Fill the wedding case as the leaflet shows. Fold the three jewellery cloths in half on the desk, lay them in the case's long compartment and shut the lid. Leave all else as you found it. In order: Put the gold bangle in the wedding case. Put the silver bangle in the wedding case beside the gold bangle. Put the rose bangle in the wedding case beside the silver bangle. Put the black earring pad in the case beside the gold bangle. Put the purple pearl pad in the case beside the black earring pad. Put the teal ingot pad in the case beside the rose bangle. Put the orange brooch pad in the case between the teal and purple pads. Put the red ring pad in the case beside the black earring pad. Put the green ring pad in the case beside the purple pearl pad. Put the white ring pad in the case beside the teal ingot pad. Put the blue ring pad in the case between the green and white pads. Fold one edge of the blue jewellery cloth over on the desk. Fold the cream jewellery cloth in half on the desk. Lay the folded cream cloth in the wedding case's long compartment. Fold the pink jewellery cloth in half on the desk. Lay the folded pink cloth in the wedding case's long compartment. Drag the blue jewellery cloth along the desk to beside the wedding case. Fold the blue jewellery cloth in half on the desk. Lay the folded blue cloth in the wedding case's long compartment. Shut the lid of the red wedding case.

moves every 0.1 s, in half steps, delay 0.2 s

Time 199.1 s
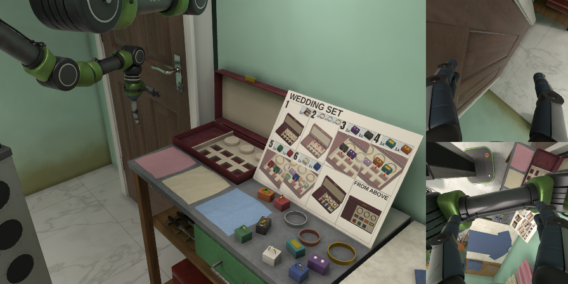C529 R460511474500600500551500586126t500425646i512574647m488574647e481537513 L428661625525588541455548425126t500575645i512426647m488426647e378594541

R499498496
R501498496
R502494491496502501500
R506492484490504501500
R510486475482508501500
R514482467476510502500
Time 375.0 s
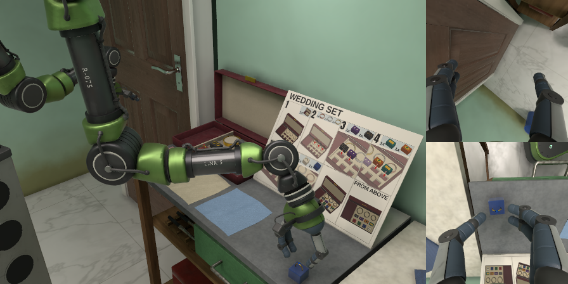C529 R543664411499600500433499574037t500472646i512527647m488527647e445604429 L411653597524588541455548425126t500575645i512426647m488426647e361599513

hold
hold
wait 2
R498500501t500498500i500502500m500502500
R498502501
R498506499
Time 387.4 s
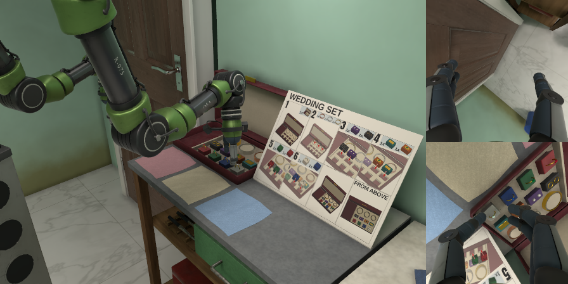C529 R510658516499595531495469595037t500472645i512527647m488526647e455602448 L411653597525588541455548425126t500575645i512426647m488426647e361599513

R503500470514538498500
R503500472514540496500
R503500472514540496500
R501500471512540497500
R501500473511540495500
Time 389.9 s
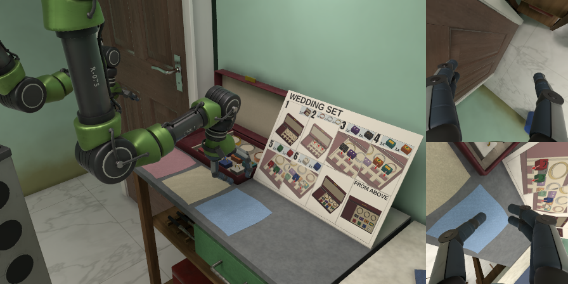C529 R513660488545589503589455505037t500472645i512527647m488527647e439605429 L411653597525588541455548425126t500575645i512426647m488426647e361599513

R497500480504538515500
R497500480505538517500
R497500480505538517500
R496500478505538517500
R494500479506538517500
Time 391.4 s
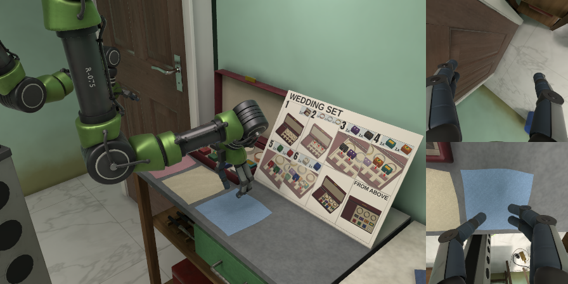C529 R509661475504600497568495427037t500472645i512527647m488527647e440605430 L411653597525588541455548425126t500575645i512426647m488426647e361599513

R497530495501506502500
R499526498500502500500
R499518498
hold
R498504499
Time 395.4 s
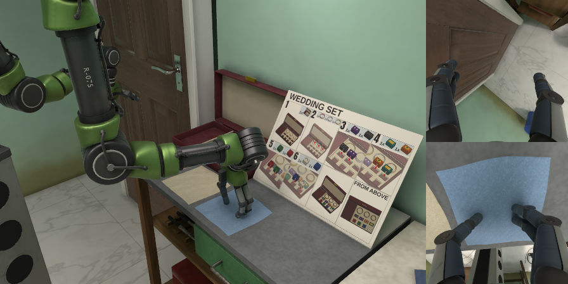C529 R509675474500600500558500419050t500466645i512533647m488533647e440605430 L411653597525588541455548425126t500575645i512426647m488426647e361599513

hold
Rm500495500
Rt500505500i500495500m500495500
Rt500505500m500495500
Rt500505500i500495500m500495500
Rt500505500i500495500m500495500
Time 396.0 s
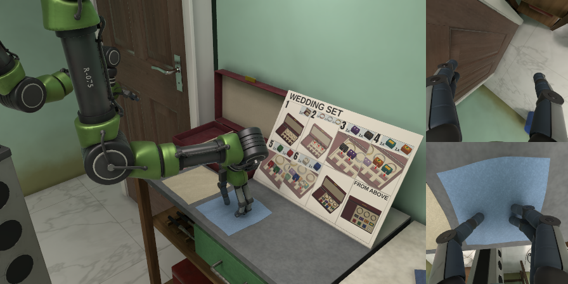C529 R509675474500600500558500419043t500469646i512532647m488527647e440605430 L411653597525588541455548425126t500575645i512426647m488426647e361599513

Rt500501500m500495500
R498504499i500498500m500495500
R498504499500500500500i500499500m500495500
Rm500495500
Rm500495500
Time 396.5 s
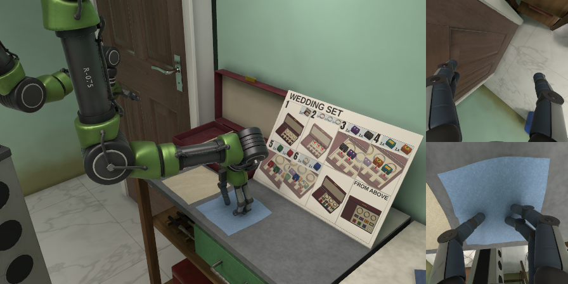C529 R509675474500600500558500419038t500470646i512531647m488520647e440605430 L411653597525588541455548425126t500575645i512426647m488426647e361599513

Rm500495500
Rm500495500
Rm500495500
Rm500495500
R498506499m500495500
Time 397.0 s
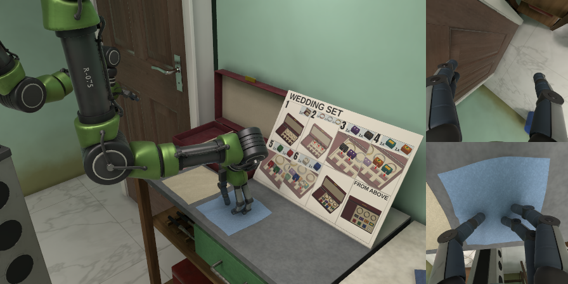C529 R509675474500600500558500419035t500470646i512532647m488513647e440605430 L411653597525588541455548425126t500575645i512426647m488426647e361599513

Rm500495500
R498504499m500495500
Rm500497500
Rt500509498i500494499m500493497
Rt500519494i500486496m500486493
Rt500527489i500478493m500479489
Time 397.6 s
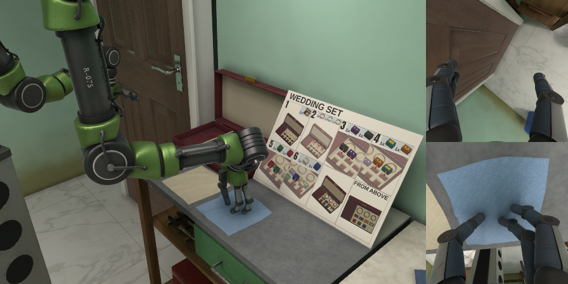C529 R509675474500600500558500419032t500470646i512531647m488508647e440605430 L411653597525588541455548425126t500575645i512426647m488426647e361599513

Rt500522491i500479494m500483492
Ri500486496m500488495
Rt500492506i500506505m500505505
Rt500492507i500507506
Rt500495505i500504505m500504503
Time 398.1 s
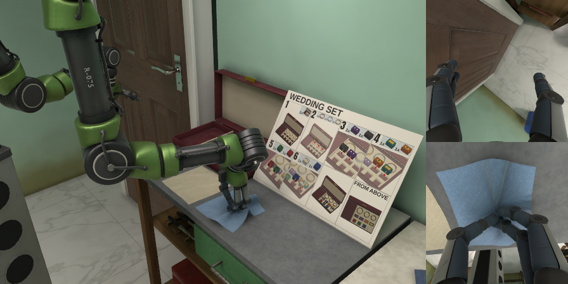C529 R509676474500600500558500419000t500492639i512508641m488496642e440605430 L411653597524588541455548425126t500575645i512426647m488426647e361599513

Rt500500502i500499502
Rt500502501i500497501
Rt500503501i500496501
Rt500504500i500495500
Rt500505500i500497500
Rt500505500i500499499
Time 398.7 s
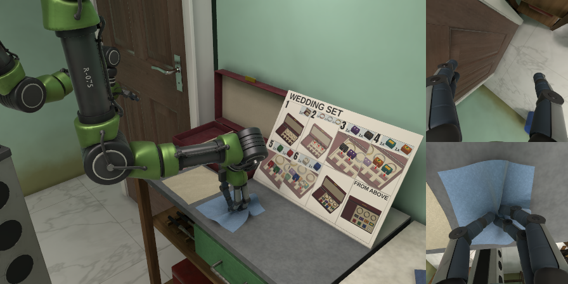C529 R509675474500600500558500419001t500488645i512512647m488500646e440605430 L411653597525588541455548425126t500575645i512426647m488426647e361599513

Rt500505500
Rt500504498i500496499m500498499
Rt500513493i500489496m500489495
Rt500521487i500482492m500482490
Rt500523485i500482491m500479488
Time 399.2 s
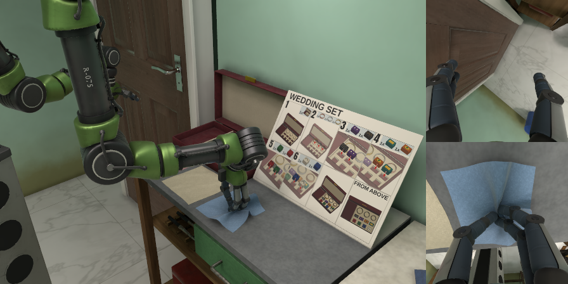C529 R509675474500600500558500419000t500493646i512510646m488501647e440605430 L411653597525588541455548425126t500575645i512426647m488426647e361599513

Rt500522487
Rt500521487
Rm500482490
hold
hold
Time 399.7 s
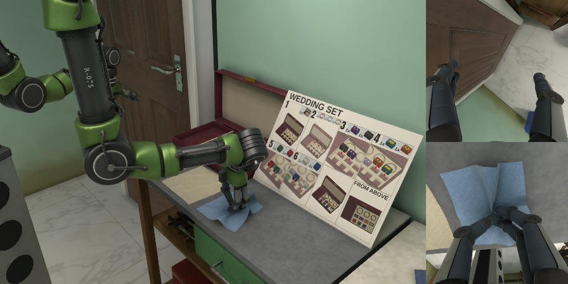C529 R509676474500600500558500419000t500496643i512506645m488498645e440605430 L411653597524588541455548425126t500575645i512426647m488426647e361599513

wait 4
R498498499
R498492499
R498488499
R500482500
R500480500
R500480500
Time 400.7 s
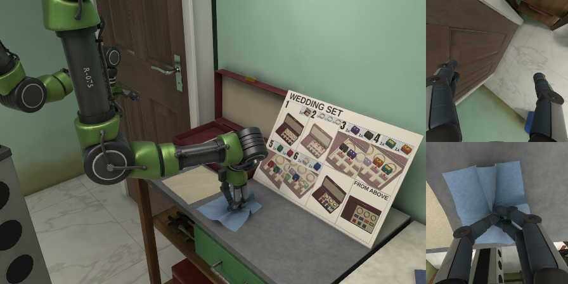C529 R509675474500600500558500419000t500496643i512506645m488498645e439605429 L411653597524588541455548425126t500575645i512426647m488426647e361599513

R499480498
R498478499
R498478499
R499480498
R499484498
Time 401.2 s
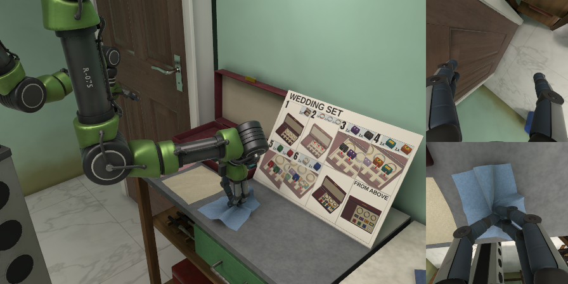C529 R509671474500600500558500419000t500496643i512506645m488498645e439605429 L411653597524588541455548425126t500575645i512426647m488426647e361599513

R499488498
R500492500
hold
hold
R498498499
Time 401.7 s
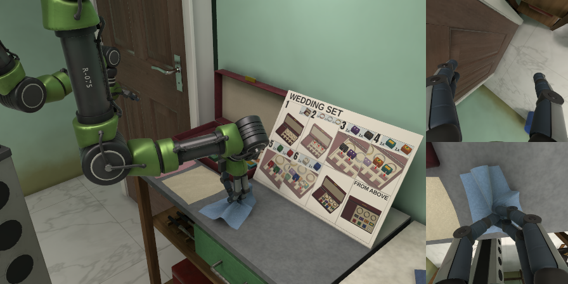C529 R509668474500600500558500419000t500496643i512506645m488498645e439605429 L411653597524588541455548425126t500575645i512426647m488426647e361599513

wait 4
R499496498
R499494498
R501490496
R503486495
R504482493
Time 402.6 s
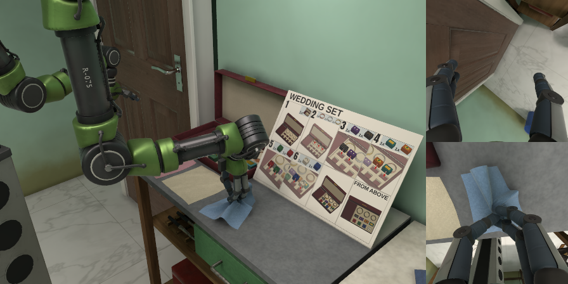C529 R509667474500600500558500419000t500496643i512506645m488498645e439605429 L411653597524588541455548425126t500575645i512426647m488426647e361599513

R504480493
R504480493
R504478493
R504478493
R504478491
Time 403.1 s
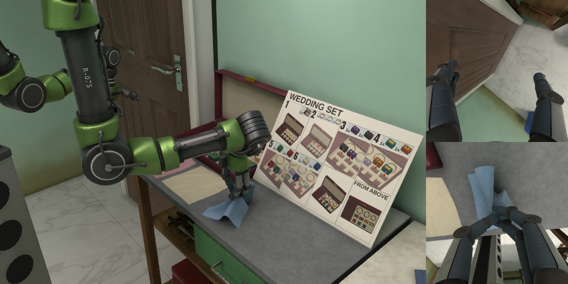C529 R510664473500600500558500419000t500496643i512506645m488498645e439605429 L411653597524588541455548425126t500575645i512426647m488426647e361599513

R504478491
R504478491
R504480493
R502484493
R501488496
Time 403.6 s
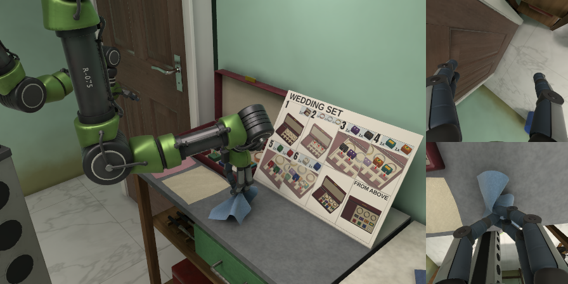C529 R511659471500600500558500419000t500496643i512506645m488498645e440605429 L411653597524588541455548425126t500575645i512426647m488426647e361599513

R501490496
R499494498
hold
hold
hold
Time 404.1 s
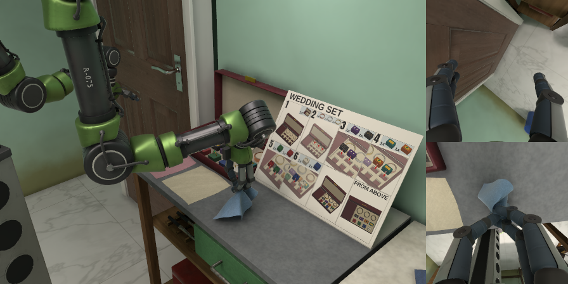C529 R512656470500600500558500419000t500496643i512506645m488498645e440605430 L411653597524588541455548425126t500575645i512426647m488426647e361599513

hold
R499502498
R499506498
R499512498
R498520499
R498526499
R498532499
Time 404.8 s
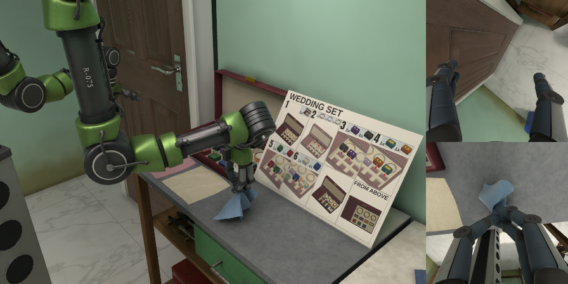C529 R512657470500600500558500419000t500496643i512506645m488498645e440605430 L411653597524588541455548425126t500575645i512426647m488426647e361599513

R500532500
R500534500
R500532500
R498532499
R498532499
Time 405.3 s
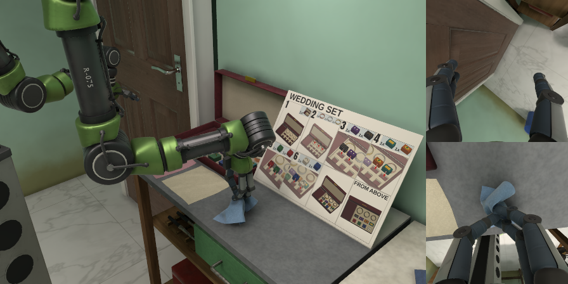C529 R512664471500600500558500419000t500496643i512506645m488498645e440605430 L411653597524588541455548425126t500575645i512426647m488426647e361599513

R498532499
R499532498
R500528500
R500520500
R498512501
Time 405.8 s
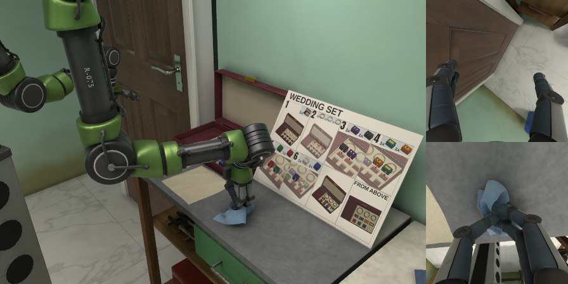C529 R512672471500600500558500419000t500496643i512506645m488498645e441605430 L411653597525588541455548425126t500575645i512426647m488426647e361599513

hold
R499502498
R499500498
hold
hold
R498492499
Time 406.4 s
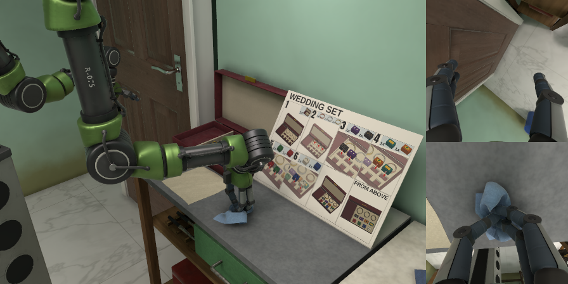C529 R512675471500600500558500419000t500496643i512506645m488498645e441605430 L411653597524588541455548425126t500575645i512426647m488426647e361599513

R499486498
R500472500
R501460502
R501446502
R502438501
R502434499
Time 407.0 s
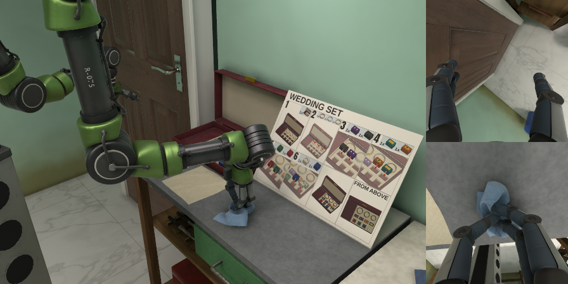C529 R512671471500600500558500419000t500496643i512506645m488498645e441605430 L411653597524588541455548425126t500575645i512426647m488426647e361599513

R502434501
R501438502
R501446502
R500458500
R502472499t500520488
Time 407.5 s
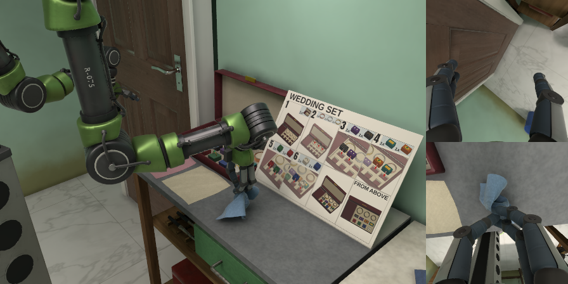C529 R513657471500600500558500419000t500496643i512506645m488498645e441605430 L411653597524588541455548425126t500575645i512426647m488426647e361599513

R499486498
R499494498
hold
hold
hold
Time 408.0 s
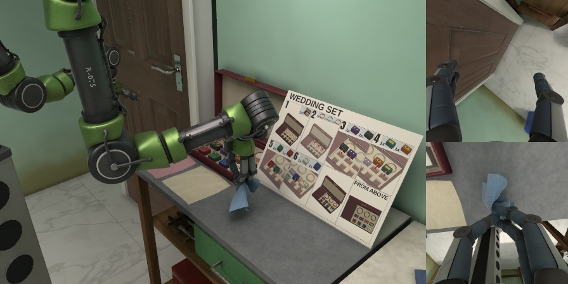C529 R513651472500600500558500419000t500496643i512506645m488498645e442605430 L411653597524588541455548425126t500575645i512426647m488426647e361599513

hold
hold
hold
hold
hold
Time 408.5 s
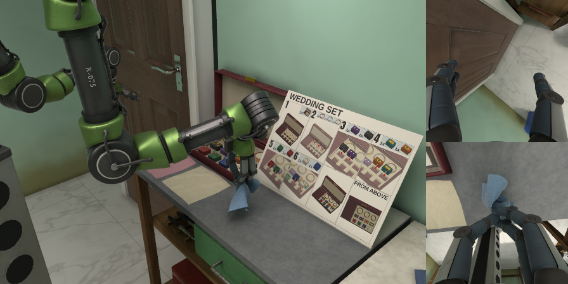C529 R513651471500600500558500419000t500496643i512506645m488498645e442605430 L411653597524588541455548425126t500575645i512426647m488426647e361599513

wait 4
R499500498
R501504496
R504510491
R509516485
R512524482
R513528480
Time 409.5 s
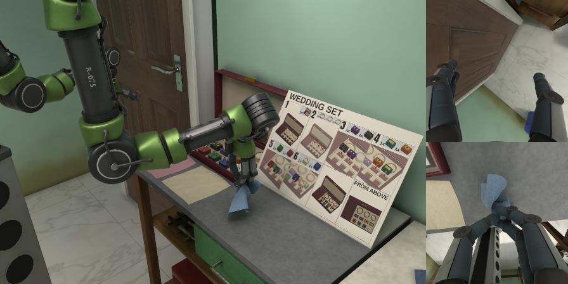C529 R514653471500600500558500419000t500496643i512506645m488498645e442605430 L411653597524588541455548425126t500575645i512426647m488426647e361599513

R515530478
R515530478
R517528477
R516526475
R518526475
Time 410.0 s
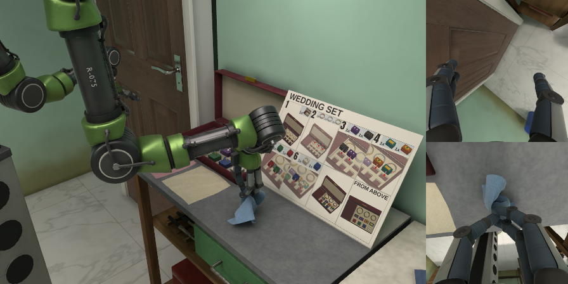C529 R517659466500600500558500419000t500496643i512506645m488498645e444605431 L411653597524588541455548425126t500575645i512426647m488426647e361599513

R518524473
R518522473
R520522472
R522520472
R521518470
